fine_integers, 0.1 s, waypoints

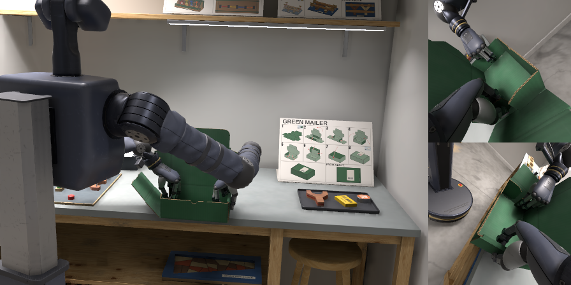R 569 -230 887, 8 -13 -99, -28 95 -14, 13, tips 16 32 124, 23 58 124, 6 63 123, -9 42 51, -22 42 51. L 533 -11 885, 9 3 -100, -34 94 -1, 0, tips 16 -39 124, 24 -52 126, 6 -49 123, -10 -43 56, -22 -42 51. Base. Camera -881 -865 1504, 88 42 -23, 44 -90 3
56923,-22959,88723,-4358,30379,-2097,1301,1583,3220,12444,2250,5764,12374,577,6278,12294,-950,4232,5053,-2196,4154,5059,53268,-1133,88547,-5245,30041,165,0,1649,-3895,12396,2406,-5193,12590,600,-4882,12335,-990,-4325,5606,-2184,-4171,5127,0,0,0

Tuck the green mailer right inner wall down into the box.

57377,-23140,88313,-4375,30457,-2034,0,1680,4710,12048,2245,5748,12389,576,6360,12375,-991,4398,5637,-2142,4159,5083,53725,-1317,88236,-5074,30132,229,0,1847,-7804,10098,1753,-2904,11385,428,-3590,11468,-1011,-4302,5581,-2102,-4035,5252,36,-2,0
